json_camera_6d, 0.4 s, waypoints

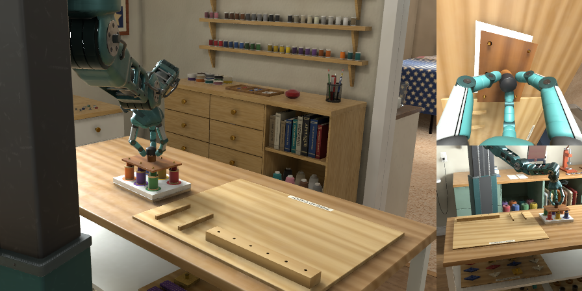R -204 13 1541, 5 88 47, 89 -25 38, 31, tips 0 -26 153, 19 11 152, -21 12 152. Base. Camera 1404, 2 -96 -27
{"arm": {"position": [-0.204, 0.013, 1.541], "rotation": [-0.455, -0.401, 0.795, 0.889, -0.253, 0.381], "gripper": 0.031, "thumb": [0.000, -0.026, 0.153], "index": [0.019, 0.011, 0.152], "middle": [-0.021, 0.012, 0.152]}, "base": [0.000, 0.000, 0.000]}

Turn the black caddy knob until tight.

{"arm": {"position": [-0.205, 0.013, 1.540], "rotation": [0.366, -0.393, 0.843, 0.912, -0.030, -0.410], "gripper": 0.012, "thumb": [0.000, -0.016, 0.149], "index": [0.009, 0.005, 0.148], "middle": [-0.010, 0.006, 0.147]}, "base": [0.001, 0.000, 0.000]}
